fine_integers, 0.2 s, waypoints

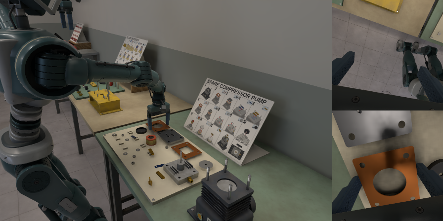R 556 -36 24, 0 -1 -100, -100 9 0, 96. L 283 396 511, 0 0 -100, 0 -100 0, 110. Base. Camera -95 -960 605, 55 73 -40, 80 -60 0
55634,-3596,2401,21126,-23209,81,9569,28299,39564,51147,31415,20,27,11000,0,0,0

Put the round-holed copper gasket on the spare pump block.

55040,-5530,4901,21118,-23236,92,9308,28272,39546,51187,31418,13,33,11000,-10,-18,-1
